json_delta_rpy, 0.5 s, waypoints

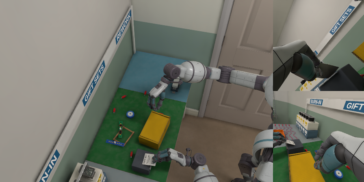R 764 45 207, -14 41 -90, 61 75 24, 4, tips 21 46 153, 30 70 155, 6 71 154. L 643 332 114, 79 52 -34, -36 -5 -93, 0, tips 22 -51 153, 29 -67 154, 6 -65 155. Camera 378 974 1686, 30 -53 -79, -90 -43 -5

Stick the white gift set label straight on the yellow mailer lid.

{"right": {"position": {"x": 0.4, "y": 0.2, "z": -0.2}, "grip": 0.04, "thumb": {"thumb_x": 0.6, "thumb_y": -0.7, "thumb_z": -0.3}, "middle": {"middle_x": 0.1, "middle_y": 0.3, "middle_z": 0.6}}, "left": {"position": {"x": 0.0, "y": -0.4, "z": 48.7}, "rotation": {"roll": -0.1, "pitch": 0.0, "yaw": 0.0}, "thumb": {"thumb_x": 1.0, "thumb_y": -10.1, "thumb_z": -4.0}, "index": {"index_x": 0.4, "index_y": 7.1, "index_z": -3.1}, "middle": {"middle_x": 0.1, "middle_y": 5.7, "middle_z": -2.7}}}
